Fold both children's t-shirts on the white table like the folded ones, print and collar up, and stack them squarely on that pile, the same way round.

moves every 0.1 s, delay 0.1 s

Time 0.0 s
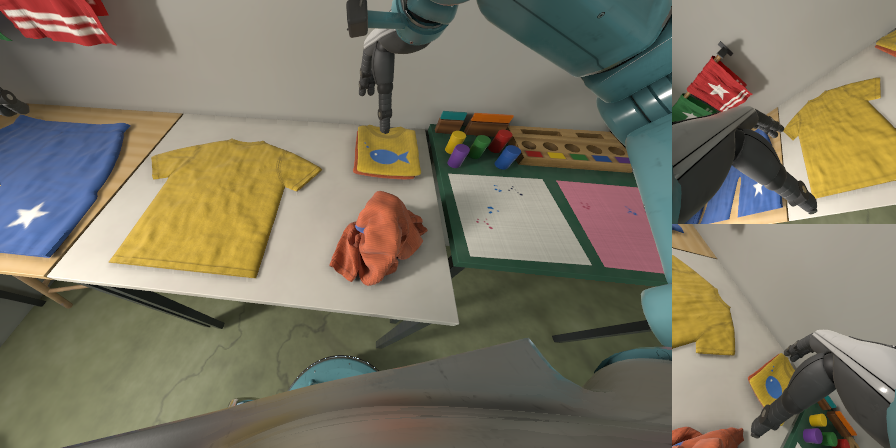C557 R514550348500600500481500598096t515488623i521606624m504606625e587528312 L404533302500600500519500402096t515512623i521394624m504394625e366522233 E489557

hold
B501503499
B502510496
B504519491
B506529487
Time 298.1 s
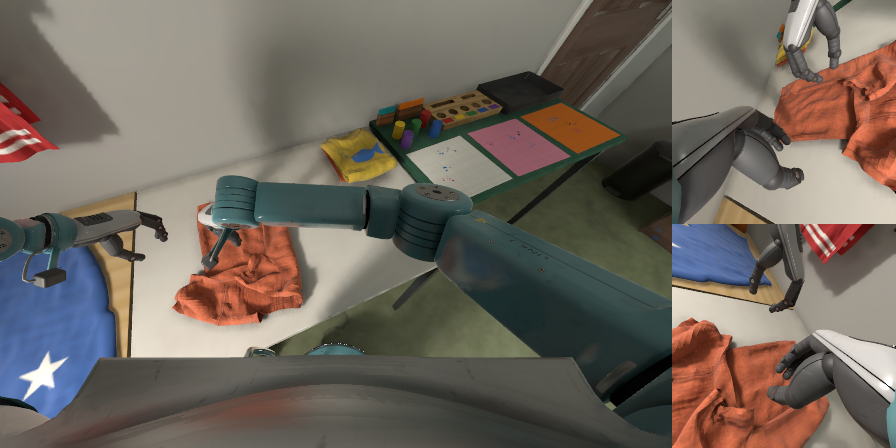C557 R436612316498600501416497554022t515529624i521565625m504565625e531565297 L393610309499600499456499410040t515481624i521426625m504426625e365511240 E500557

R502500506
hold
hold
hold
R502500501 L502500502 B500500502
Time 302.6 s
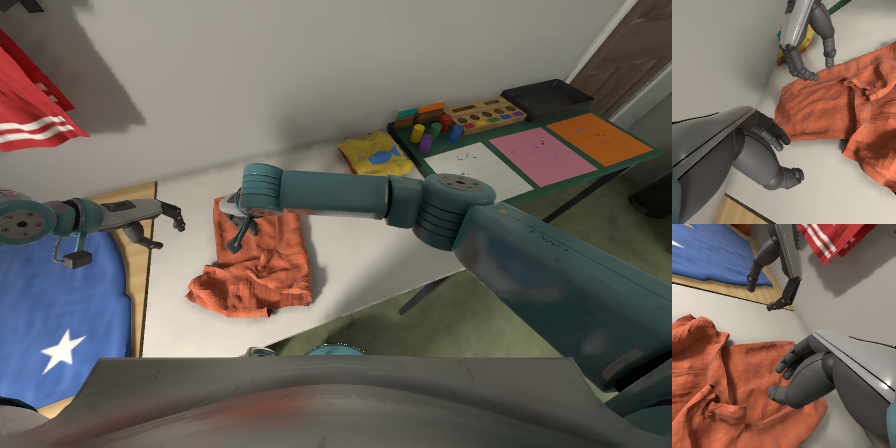C557 R445612322498600502418497557022t515529624i521565625m504565625e539564300 L400610316499600499450499413040t515481624i521426625m504426625e362535234 E500557

hold
hold
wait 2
R501500500 L501500501 B500500501
R502500501 L502500502 B500500502
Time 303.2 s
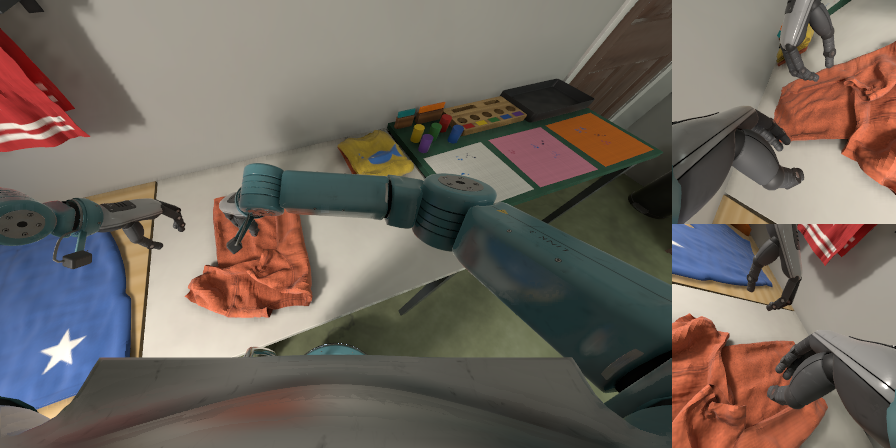C557 R445612322498600502418497557022t515529624i521565625m504565625e539564300 L400610316499600500450499413040t515481624i521426625m504426625e362536234 E500557

R503500502500501500500 L503500503500501500500 B500500503
R504500502 L504500503 B500500505
R505500502500501500500 L505500504500501500500 B500500506
R506500502500502500500 L506500505500502500500 B500500507
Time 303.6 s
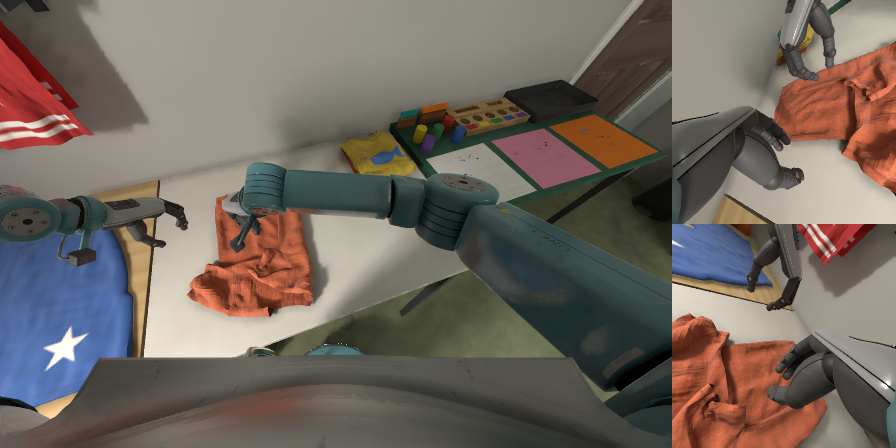C557 R446612322498600502419497558022t515529624i521565625m504565625e540564300 L402610317499600500449499414040t515481624i521426625m504426625e362536236 E500557

R507500503500502500500 L506500506500502500500 B500501508
R507500503500502500500 L507500506500502500500 B500501509
R508500504500502500500 L508500507500502500500 B500500510
R510500504500502500500 L509499508500503500500 B500500512
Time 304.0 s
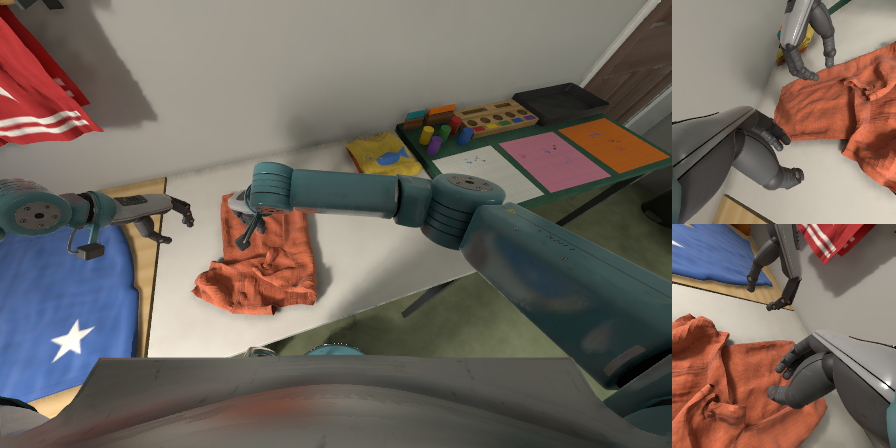C557 R449612324498600502420497560022t515529624i521565625m504565625e543564301 L405610320499600499447499415040t515481624i521426625m504426625e362536240 E500557

R511500504500503500500 L511499508500503500500 B500501513
R511500504500503500500 L511500509500503500500 B500501514
R511500504500503500500 L511501510500503500500 B501500514
R513500505500503500500 L513500510500503500500 B501500515
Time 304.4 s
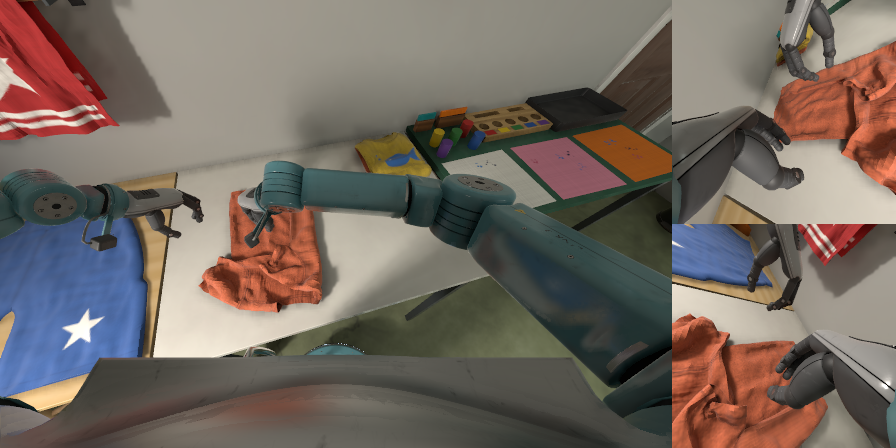C557 R454612325498600502423497564022t515529624i521565625m504565625e547565301 L409610324499600499443499418040t515481624i521426625m504426625e363535246 E500557

R515500506500504500500 L515500510500503500500 B500501516
R515500505500504500500 L514500510500503500500 B500501517
R515500504500504500500 L514500510501504500500 B500501518
R516500505500504500500 L517500511500504500500 B500501519
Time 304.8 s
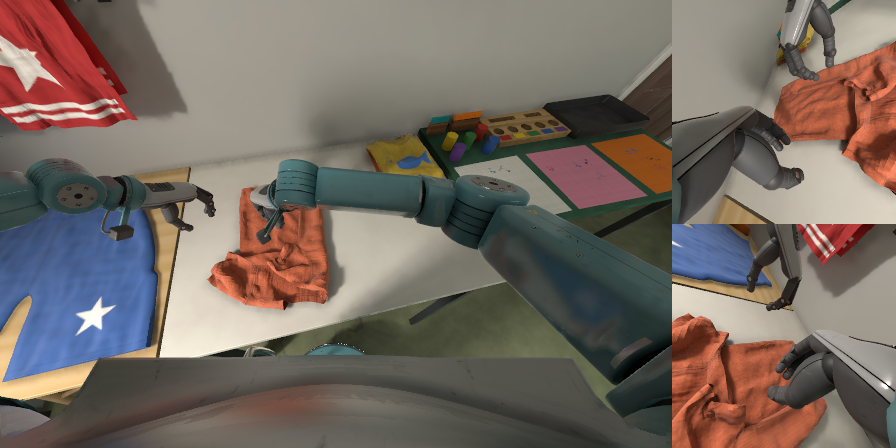C557 R460612328498600502426497568022t515529624i521565625m504565625e552566301 L415610328499600499439499421040t515481624i521426625m504426625e365535254 E500557

R517500505500504500500 L518500511500504500500 B500500520
R517500505500504500500e515498501 L517500511500504500500e508495521 B500500521
R518500504500504500500 L519500511500505500500 B500501521
R519500504500504499500 L520499512500505500500 B500501521
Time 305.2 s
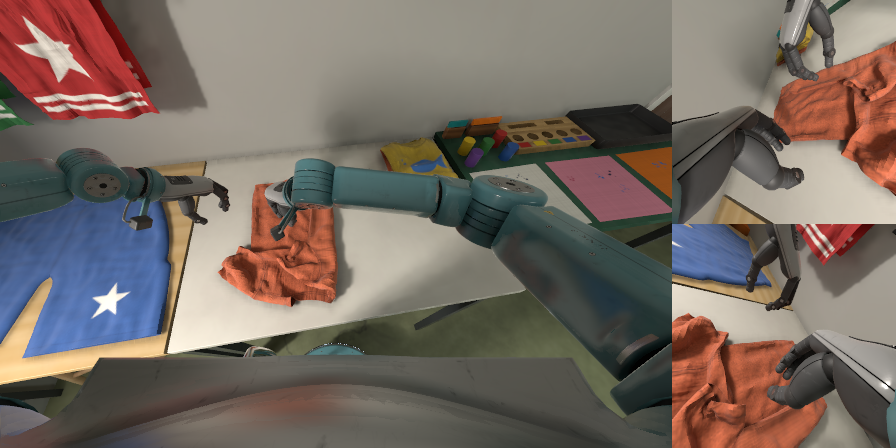C557 R467612330497600502431496572022t515529624i521565625m504565625e558566301 L422610333499600499434499425040t515481624i521426625m504426625e368534262 E500557

R519501504499505499500 L520500512500504500500 B501501522
R520500504500505500500 L520500511500504499500 B501501523
R520500504500505500500 L521500511500505499500 B500501523
R521500503500505500500 L522500510501505500500 B500501523
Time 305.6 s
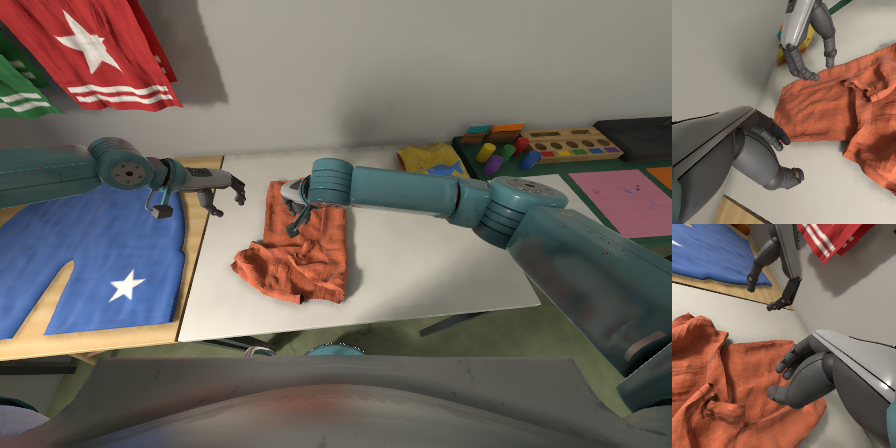C557 R476612331498600502436497577022t515529624i521565625m504565625e565566300 L431610338499600499429499429040t515481624i521426625m504426625e372533271 E500557

R521500502500505500500 L522500510501505500500 B500501524
R521500502500505500500 L523500511500505500500 B500501524
R521500502500505500500e517498498 L523500510500505500500 B500501524
R522500502500505500500 L523500509500505500500e515498518 B500501524
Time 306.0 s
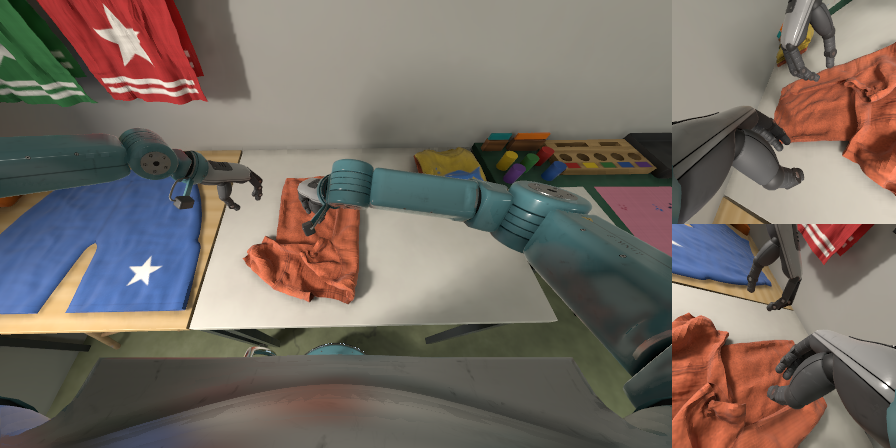C557 R485612332498600503442497581022t515529624i521565625m504565625e573567299 L441610342499600500424499435040t515481624i521426625m504426625e378533279 E500557

R522500502500505500500 L523500509500505500500e516498518 B500501525
R522500501500505500500 L524499509500505500500e517499518 B501501525
R522501500499505500500 L524500508500506500500 B501501524
R521500500499505500500 L524500508500505500500 B500501524
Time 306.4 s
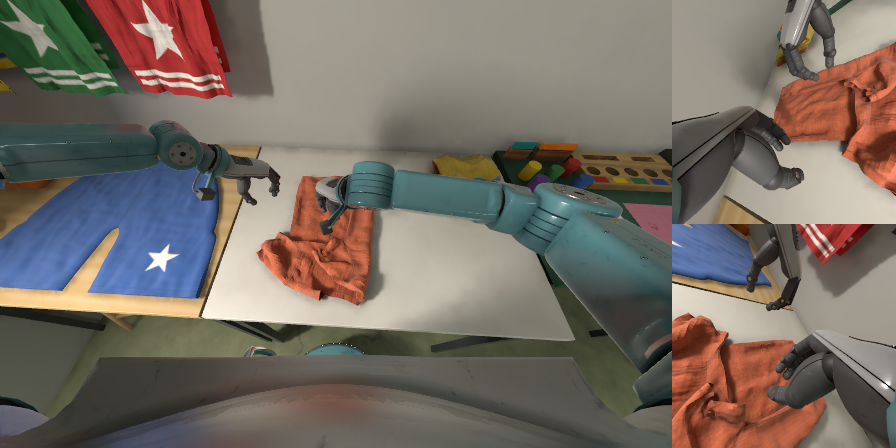C557 R494612333498600503448496586022t515529624i521565625m504565625e580566297 L451610346499600500419499441040t515481624i521426625m504426625e384533287 E500557

R521500499500505500500 L524500507500505500500 B500501524
R521500499500505499500 L524500506501505500500 B500501524
R521500499500505499500 L524500506500505500500 B500501524
R521500499500505500500 L524500506500505500500 B500500523
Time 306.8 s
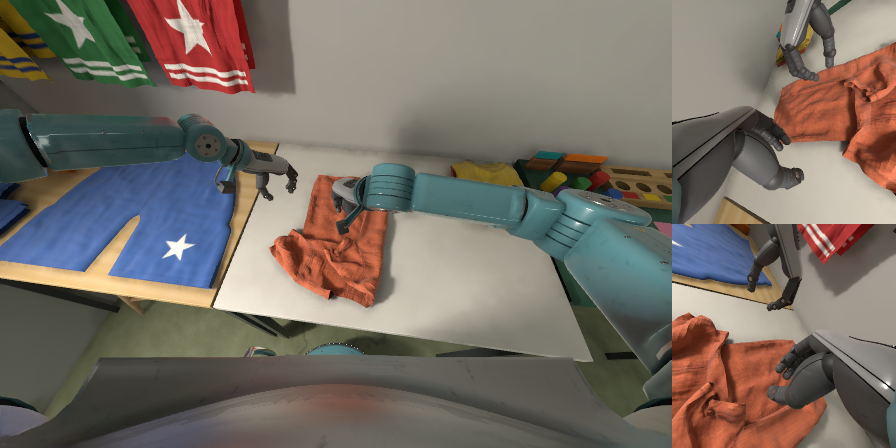C557 R504612333499600502455497589022t515529624i521565625m504565625e588567294 L462610349499600500415499448040t515481624i521426625m504426625e392535294 E500557

R520500498500505500500 L524500505500505500500 B500500523
R520500497500505500500 L523500504500505500500e517501511 B500501522
R519500497500505500500 L522500504500504500500e517500510 B501501522
R519500498500505500500 L521500504500504500500e517502509 B501501522
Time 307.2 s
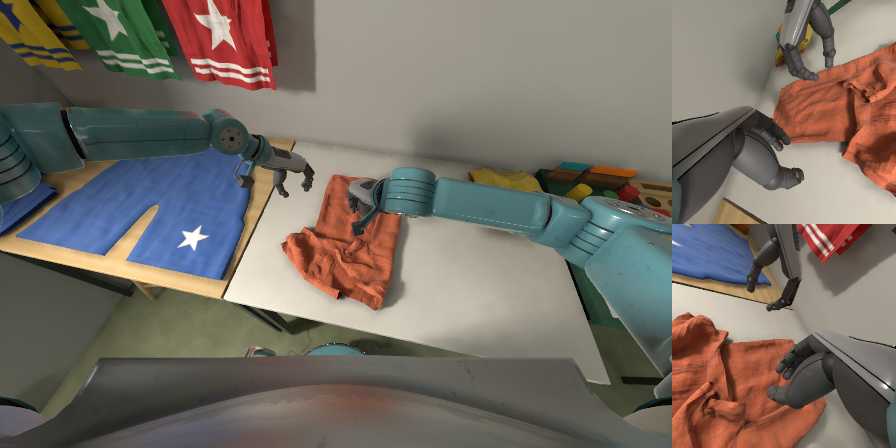C557 R512611332499600503462497592022t515529624i521565625m504565625e594566291 L472610351499600500411499454040t515481624i521426625m504426625e399536299 E500557

R519500498500504500500 L522500503500505500500e517503508 B500501521
R518500496500504500500 L521500502501504500500 B500501520
R516500496500504500500 L520500502501504500500 B500501519
R516501497500504500500 L519500502500504499500 B500501519
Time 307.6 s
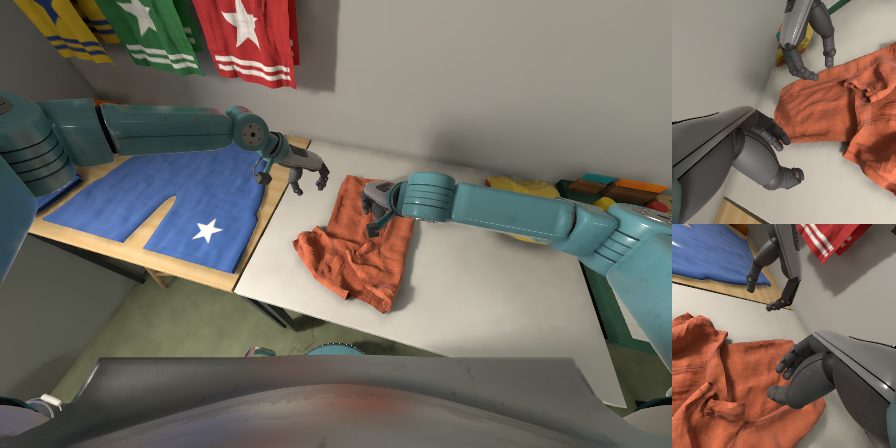C557 R520612331499600503468497595022t515529624i521565625m504565625e600566287 L481610353499600500409499460040t515481624i521426625m504426625e407537303 E500557

R515500497500504500500 L519500502500504499500 B500500518
R515500496500504500500e511495494 L518500501500503500500 B500500517
R514500496500503500500 L517500501500503500500 B500501516
R513500497500503500500 L515500501500503500500 B500501515
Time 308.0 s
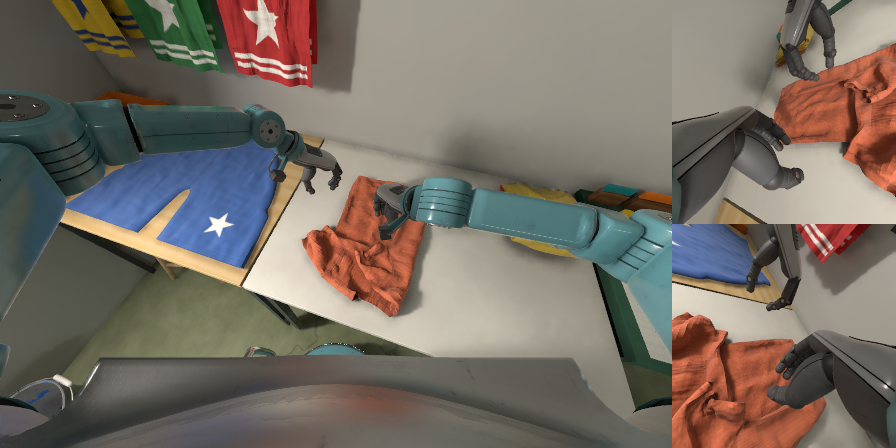C557 R527612329499600503474497596022t515529624i521565625m504565625e605564283 L489610353499600500406499465040t515481624i521426625m504426625e413539305 E500557

R511500497499503500500 L514500500500503500500 B501501514
R512500497499503500500 L514500500500503500500 B501500513
R511500497500502500500 L513500501500503500500 B500500512
R510500497500502499500 L512500500500502500500 B500500511
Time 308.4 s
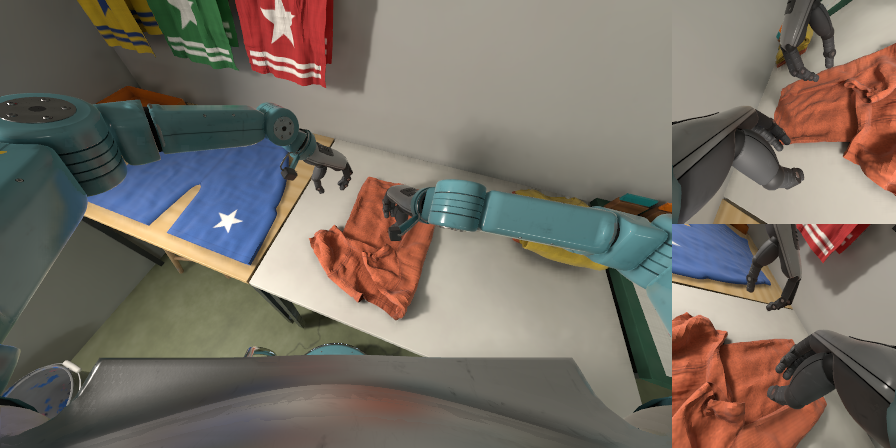C557 R532612328499600503478497597022t515529624i521565625m504565625e609563281 L495610353499600500405499469040t515481624i521426625m504426625e418540306 E500557

R508500497500502499500 L510500499500502500500e510498502 B500501510
R507500498500502500500 L509500500500502500500 B500501509
R506500498500502500500 L508500500 B500500508
R506500497 L507500500500501500500 B500500507
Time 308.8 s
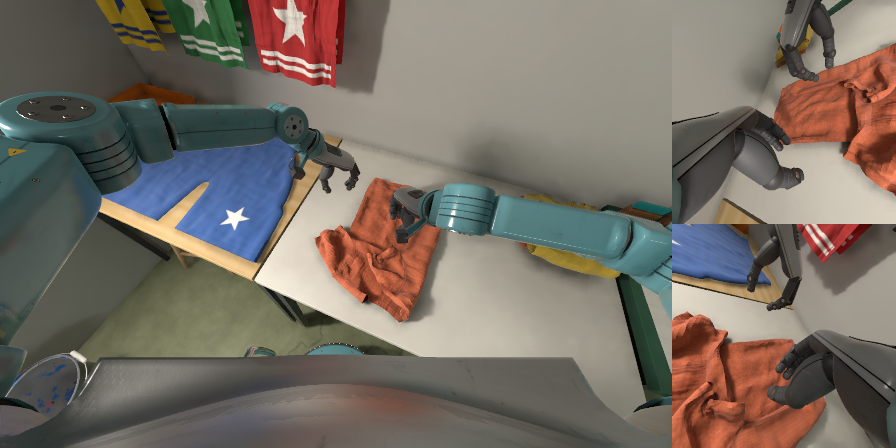C557 R536612327499600503480497598022t515529624i521565625m504565625e611563278 L499610354499600500404499472040t515481624i521426625m504426625e422541307 E500557

R505500498500501500500 L506500500 B500500506
R503500499 L504500500500501500500 B500500504
R502500499500501500500 L503500500 B500500503
R502500499
